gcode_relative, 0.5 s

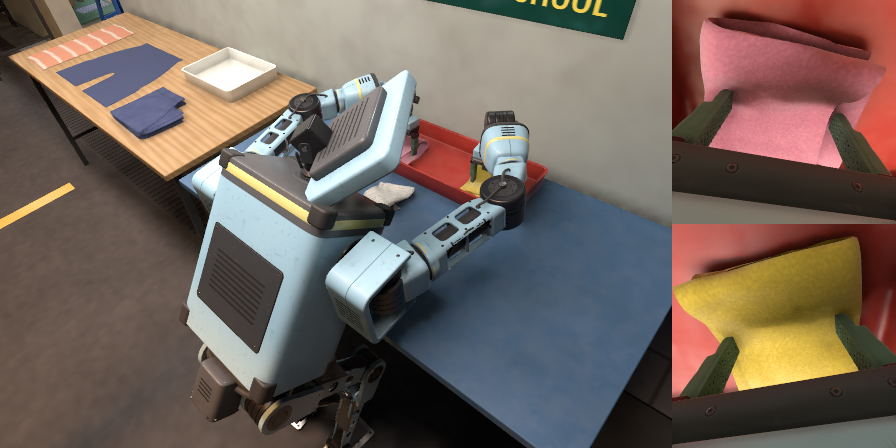R 675 -166 29, 1 -1 -100, 11 -99 1, 99. L 675 172 28, -1 1 -100, -10 -99 -1, 100. Base. Camera -331 -651 945, 45 56 -70, 70 -71 -11

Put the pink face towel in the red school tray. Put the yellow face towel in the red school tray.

T1 G91 G1 X-3.8 Y-0.8 Z47.1 A0.0 B0.0 C0.0 S99.9
T2 G91 G1 X-5.4 Y-0.8 Z53.8 A0.0 B0.0 C0.0 S100.1
